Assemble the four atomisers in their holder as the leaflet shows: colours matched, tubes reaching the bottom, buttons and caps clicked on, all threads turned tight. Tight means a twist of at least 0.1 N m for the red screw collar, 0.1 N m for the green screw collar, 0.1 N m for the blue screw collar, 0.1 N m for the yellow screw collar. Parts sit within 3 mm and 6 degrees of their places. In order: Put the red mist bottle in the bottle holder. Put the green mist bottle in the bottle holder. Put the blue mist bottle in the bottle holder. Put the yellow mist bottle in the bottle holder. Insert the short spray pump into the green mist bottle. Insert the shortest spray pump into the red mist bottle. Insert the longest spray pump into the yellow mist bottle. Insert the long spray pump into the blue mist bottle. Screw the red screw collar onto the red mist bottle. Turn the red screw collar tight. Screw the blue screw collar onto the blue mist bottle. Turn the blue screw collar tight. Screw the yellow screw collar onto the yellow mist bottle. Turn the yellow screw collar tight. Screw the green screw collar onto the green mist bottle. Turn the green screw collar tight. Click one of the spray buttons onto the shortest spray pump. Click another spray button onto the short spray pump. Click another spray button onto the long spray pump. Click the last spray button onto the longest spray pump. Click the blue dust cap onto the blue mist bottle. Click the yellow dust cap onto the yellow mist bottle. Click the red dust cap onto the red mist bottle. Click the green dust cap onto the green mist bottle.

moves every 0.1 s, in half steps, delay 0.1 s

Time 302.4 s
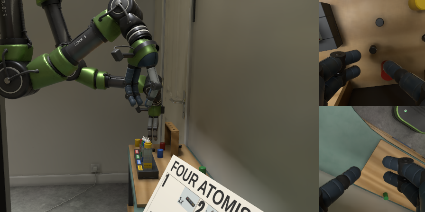C509 R490528440500600500431500572028t500477645i512522646m488522647e404517455 L496586570499600493515507599029t500524645i512478647m488478647e409514563

hold
hold
hold
hold
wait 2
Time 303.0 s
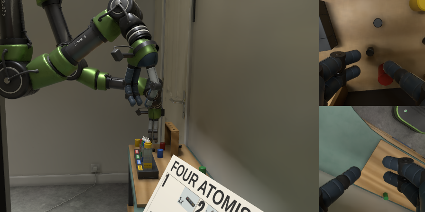C509 R490528440500600500431500572028t500477645i512522646m488522647e404517455 L496589572499600493512507599029t500524645i512478647m488478647e410513563

hold
L498498499
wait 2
L498512499t500499500m500501500
L499528497t500496499i500503499m500503499
L499540497t500497500i500503500m500503500
L499542497500498500500t500498500i500501500m500501500
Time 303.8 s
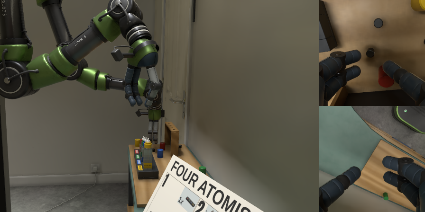C509 R490528440500600500431500572028t500477645i512522646m488522647e404517455 L496591571499600493512507599027t500522645i512478646m488479646e411513563

L499538497t500497499i500503499m500503499
L497530497t500499500i500501500m500501500
L496518499t500497499i500503499m500503499
Lt500501501i500499501m500499501
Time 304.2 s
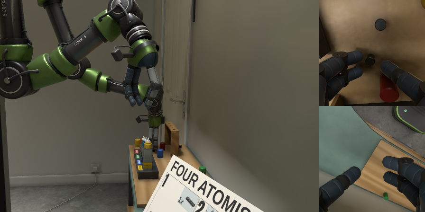C509 R490528440500600500431500572028t500477645i512522646m488522647e404517455 L496598571499600493511507599021t500519645i512481646m488481646e413512562

Lt500497500i500502500m500502500
Lt500500501i500499500m500499500
Lt500497499i500503499m500503499
Lt500501501i500500501m500500501
Lt500496501i500503501m500503501
Li500503501m500503501
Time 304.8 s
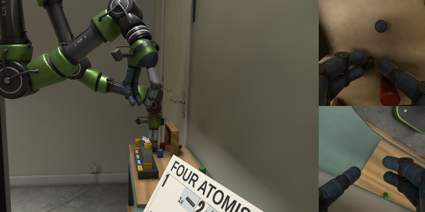C509 R490528440500600500431500572028t500477645i512522646m488522647e404517455 L496599571499600493511507599018t500518645i512482646m488483646e414512562

Lt500494500i500505500m500505500
Li500505500m500506500
Lt500497499i500502499m500502499
Lt500495498i500504499m500504499
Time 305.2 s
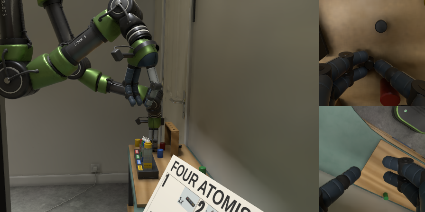C509 R490528440500600500431500572028t500477645i512522646m488522647e404517455 L496599571499600493511507599007t500512646i512487647m488488647e414512562

L498488499t500499500i500503500m500502500
L499470497t500498499i500502499m500502499
L495450490t500496499i500503499m500502499
L487432477t500496498i500502499
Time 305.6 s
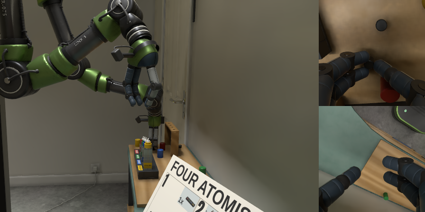C509 R490528440500600500431500572028t500477645i512522646m488522647e404517455 L496596570499600493511507599004t500511645i512488646m488490646e413512562

L480422458i500503499
L472416438t500497499i500504499m500502500
L467414426
L463414420
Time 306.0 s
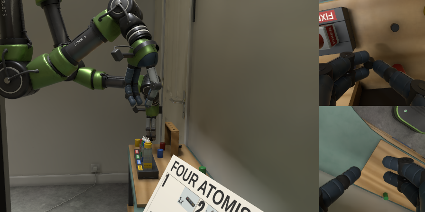C509 R490528440500600500431500572028t500477645i512522646m488522647e404517455 L493583563500600493511507599003t500510645i512488647m488490646e407514561

L464424423m500502499
L467440428i500502499m500501499
L474468443t500498499
L483502463
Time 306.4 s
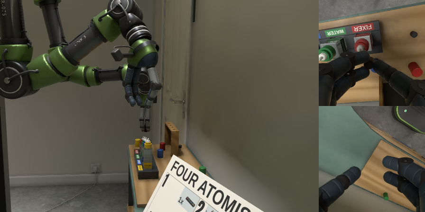C509 R490528440500600500431500572028t500477645i512522646m488522647e404517455 L487571550500600493511507599003t500510645i512488647m488490646e402515559

L489520482m500501500
L496520494t500497499i500504499
Lm500502499
L497502501
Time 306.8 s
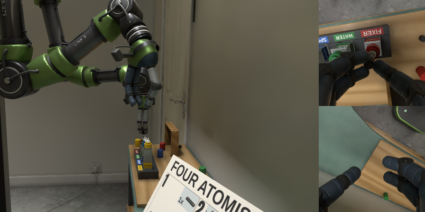C509 R490528440500600500431500572028t500477645i512522646m488522647e404517455 L486573546499600493511507599003t500510645i512488647m488490646e402515559

hold
Lm500501500
hold
L499502502499500502500
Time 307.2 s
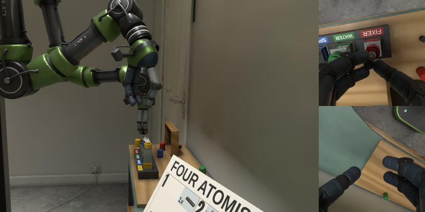C509 R490528440500600500431500572028t500477645i512522646m488522647e404517455 L486573546499600493511507599003t500510645i512489647m488490646e402515559

L499506504498500506500t500498499
L501508504i500503499
L499508502
L499508502t500498500
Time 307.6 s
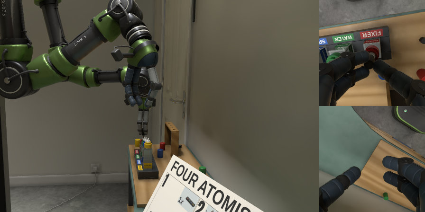C509 R490528440500600500431500572028t500477645i512522646m488522647e404517455 L486574547497600492511508599003t500510645i512489647m488490646e403515558

L497508501
hold
hold
Lt500499499i500502499m500501500
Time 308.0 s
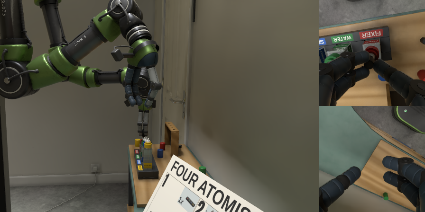C509 R490528440500600500431500572028t500477645i512522646m488522647e404517455 L486575547497600492511508599004t500510646i512489647m488490646e403515558

Li500501499m500499500
hold
hold
Lt500496498i500504498m500503499
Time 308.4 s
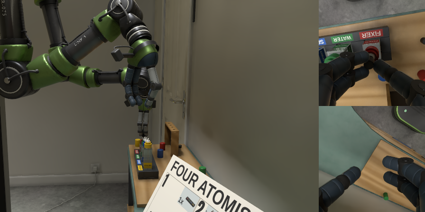C509 R490528440500600500431500572028t500477645i512522646m488522647e404517455 L486576547497600492511508599004t500510645i512488646m488490646e403515558

Lt500492497i500507497m500506498
L497502501t500491497i500508498m500507498
L497506501i500508498
L497508501t500492497i500507498m500506498
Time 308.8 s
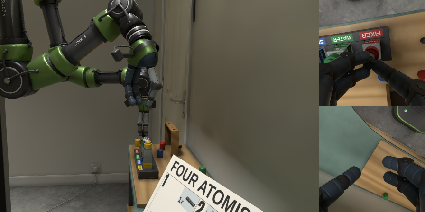C509 R490528440500600500431500572028t500477645i512522646m488522647e404517455 L486576547497600492511508599001t500509645i512489646m488491646e403515558

L498512499
L498514499
L497516501
L497514501
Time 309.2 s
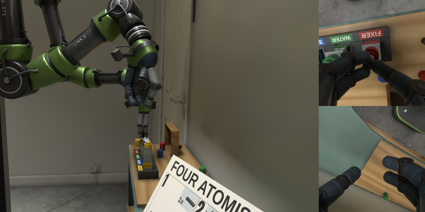C509 R490528440500600500431500572028t500477645i512522646m488522647e404517455 L486577547497600492511508599001t500508645i512489646m488491646e403515558

hold
hold
L498500499
hold
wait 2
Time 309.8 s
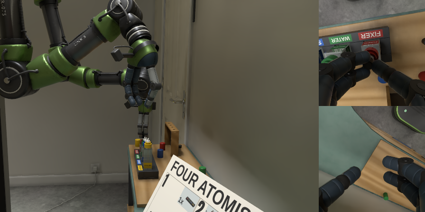C509 R490528440500600500431500572028t500477645i512522646m488522647e404517455 L486578547497600492511508599001t500508644i512489646m488491646e404515558

L497498501
hold
hold
hold
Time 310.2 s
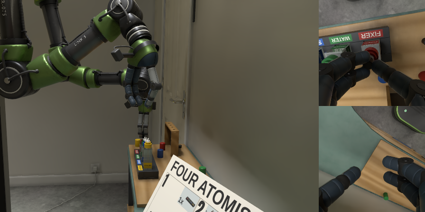C509 R490528440500600500431500572028t500477645i512522646m488522647e404517455 L486577547497600492511508599001t500508644i512489646m488491646e403515558

L498500499
Lt500495497i500505498m500504498
Lt500502499i500500499m500498499
Lt500509501i500494500m500493500
Lt500510502i500493501m500491501
Lt500509501i500493500m500491501
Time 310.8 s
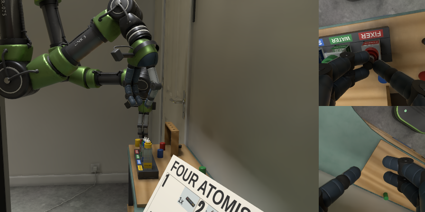C509 R490528440500600500431500572028t500477645i512522646m488522647e404517455 L486578547497600492511508599006t500511644i512488646m488489645e403515558

Lt500504501i500496501m500495501
Lt500501500i500499500m500499500
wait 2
L499484504
L498468508
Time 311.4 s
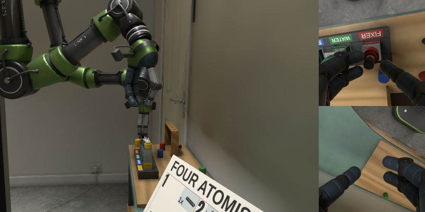C509 R490528440500600500431500572028t500477645i512522646m488522647e404517455 L486578547497600492511508599020t500519646i512482647m488482646e403515558

L497452528500496500500
L495450553501492498500
L492472584501488498500
L489502604501486498500
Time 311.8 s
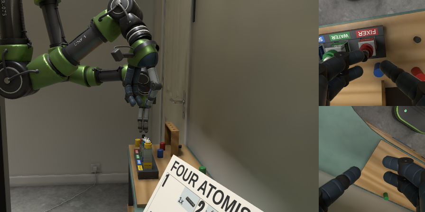C509 R490528440500600500431500572028t500477645i512522646m488522647e404517455 L486572549497600492510508599020t500519646i512482647m488482646e402515559

L486530613501486498500
L488548608501486498500
L489568578503488497500
L493578546503488497500
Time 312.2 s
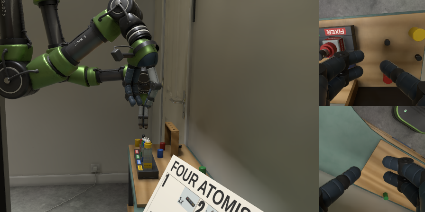C509 R490528440500600500431500572028t500477645i512522646m488522647e404517455 L485573567499600492502508600020t500519646i512482647m488482646e399516563

L496576520
L498560506501494498500
L497538501501496498500
hold
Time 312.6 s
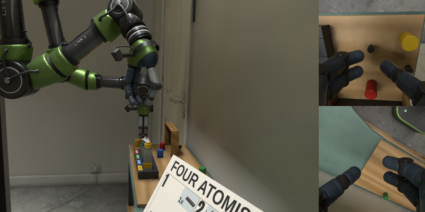C509 R490528440500600500431500572028t500477645i512522646m488522647e404517455 L484585575500600493496507600020t500519646i512482647m488482646e399516564

hold
hold
hold
L498512499
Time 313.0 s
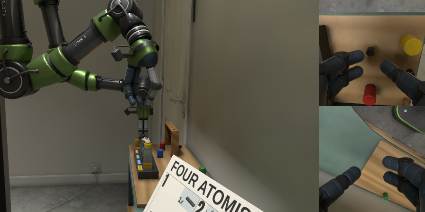C509 R490528440500600500431500572028t500477645i512522646m488522647e404517455 L484589575501600493494507600020t500519646i512482647m488482646e399516564

L499528497
L499540497502498501500
L499542497
L499538497
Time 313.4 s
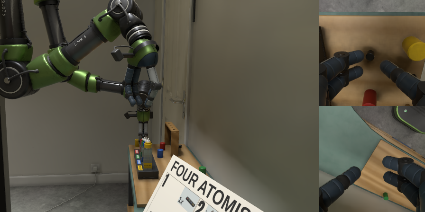C509 R490528440500600500431500572028t500477645i512522646m488522647e404517455 L484594574501600494494507600020t500519646i512482647m488482646e401516564

L499530497
L498518499
L498508499
hold
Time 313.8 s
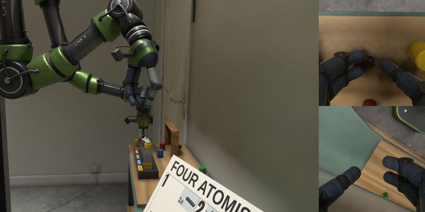C509 R490528440500600500431500572028t500477645i512522646m488522647e404517455 L484599574500600494493506600020t500519646i512482647m488482646e403515564

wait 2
Lt500495500i500505500m500505500
hold
Lt500495500i500505500m500505500
Lt500496500i500505500m500505500
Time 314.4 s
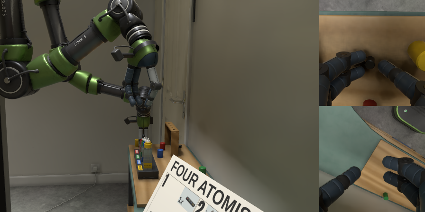C509 R490528440500600500431500572028t500477645i512522646m488522647e404517455 L484599574501600494493506600015t500517646i512484647m488484646e403515563

Lt500497499i500502499m500501499
Lt500495498i500504499m500503499
L498488499500502500500t500498500i500501500m500501500
L498466499500504500500t500497499i500503499m500503500
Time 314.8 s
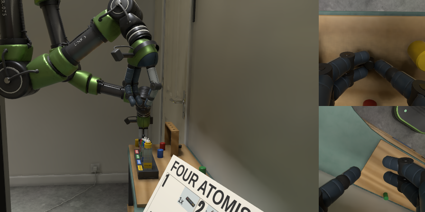C509 R490528440500600500431500572028t500477645i512522646m488522647e404517455 L484599574501600494493506600006t500511645i512489646m488488646e403515563

L498438499500508500500
L498412499500514500500t500497499i500504499
L498396487500518500500
L500386466500520500500m500502499
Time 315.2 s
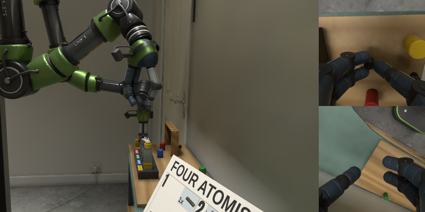C509 R490528440500600500431500572028t500477645i512522646m488522647e404517455 L484590574500600494498506600004t500510645i512489646m488490646e400516564

L503398438499522502500t500497499
L509420408499522502500
L511452384499522502500
L513476370500522500500
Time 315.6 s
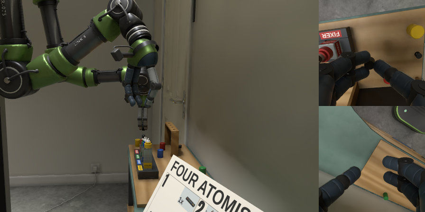C509 R490528440500600500431500572028t500477645i512522646m488522647e404517455 L485573565499600494510506599004t500511645i512490647m488490646e398516562

L511490371498520499500
L510496379498520499500
L506496397497516501500
L506498418497512501500
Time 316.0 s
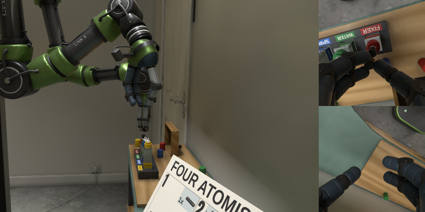C509 R490528440500600500431500572028t500477645i512522646m488522647e404517455 L487570546499600494521506598004t500511645i512490647m488490646e402515558

L504498444498508499500
L501498471
hold
hold
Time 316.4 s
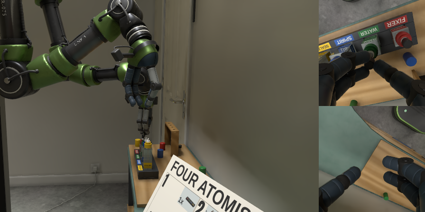C509 R490528440500600500431500572028t500477645i512522646m488522647e404517455 L489570532498600494528506596004t500511645i512490647m488490646e406514554

L497500501
hold
hold
L497502503499500504500
L498506506498500506500
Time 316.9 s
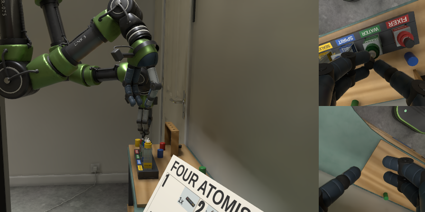C509 R490528440500600500431500572028t500477645i512522646m488522647e404517455 L489570531498600494528506596004t500511645i512490647m488490646e406514554

L498508506
L499510504
L497508501
L498508499
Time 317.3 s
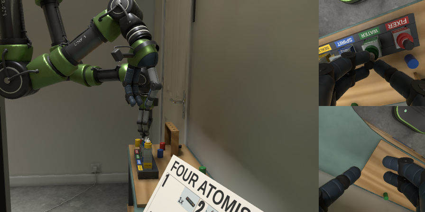C509 R490528440500600500431500572028t500477645i512522646m488522647e404517455 L488571532496600493528508596004t500511645i512490647m488490646e407514554

hold
hold
hold
Lt500496498i500505498m500503499
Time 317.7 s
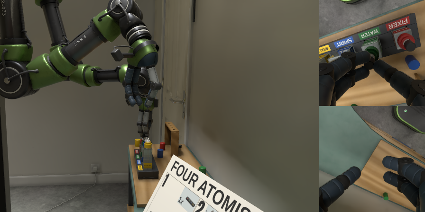C509 R490528440500600500431500572028t500477645i512522646m488522647e404517455 L488572532496600493528508596003t500511645i512490646m488490646e407514554

Lt500493497i500507497m500505498
L497502501t500492497i500508497m500506498
L497504501t500492497i500507498
L497508501
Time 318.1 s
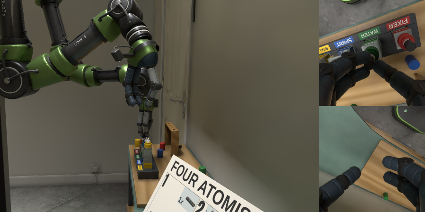C509 R490528440500600500431500572028t500477645i512522646m488522647e404517455 L489572532496600493528508596002t500510645i512490646m488491646e407514554

L497510501
L497512501
L497514501
L497516501
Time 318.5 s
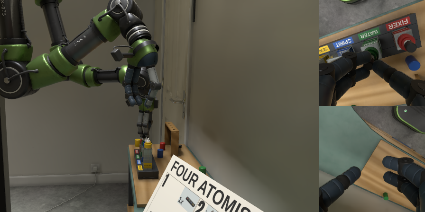C509 R490528440500600500431500572028t500477645i512522646m488522647e404517455 L488573532496600493528508596001t500509644i512491646m488491646e407514554

hold
hold
hold
L497500501
hold
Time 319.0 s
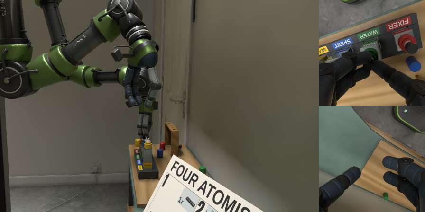C509 R490528440500600500431500572028t500477645i512522646m488522647e404517455 L488574532496600493528508596001t500509644i512491646m488491646e407514554

hold
hold
L497498501
hold
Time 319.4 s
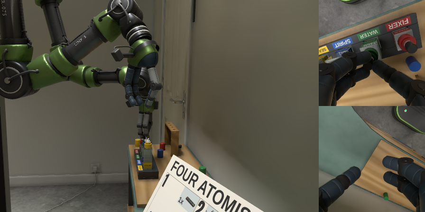C509 R490528440500600500431500572028t500477645i512522646m488522647e404517455 L489574532496600493528508596001t500509644i512491646m488491646e407514554

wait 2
Li500506497
Lt500498499i500502498m500502499
Lt500505500i500496499m500495500
Lt500510501i500492500m500492500
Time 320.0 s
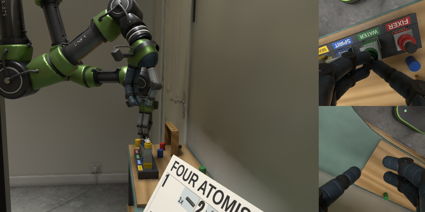C509 R490528440500600500431500572028t500477645i512522646m488522647e404517455 L488574532496600493528508596002t500509644i512490646m488490646e407514554

Lt500510502i500492501m500492501
Lt500506501i500493501m500493501
Li500495501m500495501
Lm500496501
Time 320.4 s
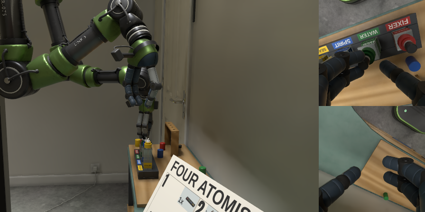C509 R490528440500600500431500572028t500477645i512522646m488522647e404517455 L488574532496600493528508596020t500519646i512482646m488482646e407514554

Li500499500m500498500
Li500501500m500501500
Li500502500m500502500
hold
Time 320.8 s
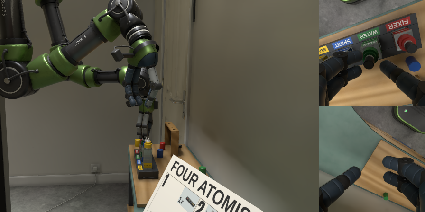C509 R490528440500600500431500572028t500477645i512522646m488522647e404517455 L488574532496600493528508596022t500519645i512480647m488480647e407514554

hold
L497496501
L499482502
L499466508500496500500
L501454534500484500500
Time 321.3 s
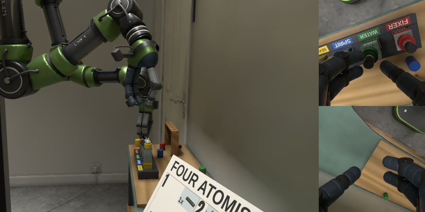C509 R490528440500600500431500572028t500477645i512522646m488522647e404517455 L488573532496600493528508596020t500519645i512482647m488482647e407514554

L502458566500472500500
L502482597501462498500
L501510618501456498500
L502530629501452498500
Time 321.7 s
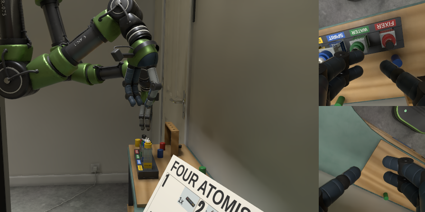C509 R490528440500600500431500572028t500477645i512522646m488522647e404517455 L489567541497600492515508599020t500519645i512482647m488482647e406514556

L503536632502452501500
L503538632502452501500
L503536632503452499500
L501536631503452499500
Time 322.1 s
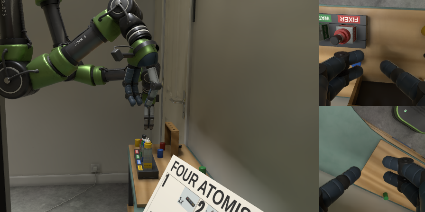C509 R490528440500600500431500572028t500477645i512522646m488522647e404517455 L490573564499600492487508599020t500519645i512482647m488482647e407514561

L500538628503452499500
L499544618503454499500
L501550601503460499500
L498554569503468499500
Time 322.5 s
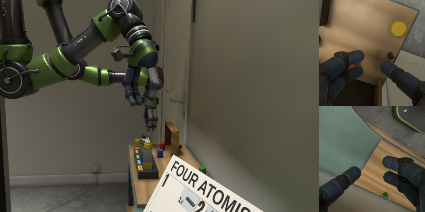C509 R490528440500600500431500572028t500477645i512522646m488522647e404517455 L491580586502600493459508591020t500519645i512482647m488482647e411513567

L500552538503478499500
L498536514503486499500
hold
hold
